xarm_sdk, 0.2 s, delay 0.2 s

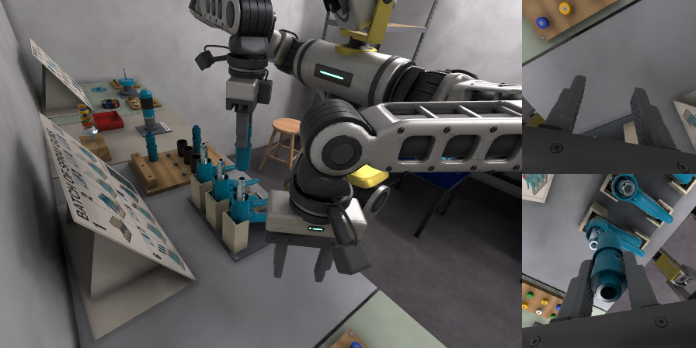R 401 41 268, 0 0 -100, -71 -70 0, 29. L 469 290 184, 0 0 -100, 76 -65 0, 48. Base. Camera 672 426 497, -54 -63 -56, -80 60 8
right.set_servo_cartesian([400.7, 41.1, 267.6, 179.8, 0.0, -45.2])
right.set_gripper_position(227)
left.set_servo_cartesian([468.5, 289.9, 183.5, -180.0, 0.2, 49.7])
left.set_gripper_position(369)
base.move(0.0, 0.0, 0.0)

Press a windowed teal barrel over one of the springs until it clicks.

right.set_servo_cartesian([412.7, 58.4, 259.4, 180.0, 0.1, -45.2])
right.set_gripper_position(143)
left.set_servo_cartesian([468.5, 290.0, 183.6, -180.0, 0.1, 49.7])
base.move(-0.2, 0.0, 0.0)
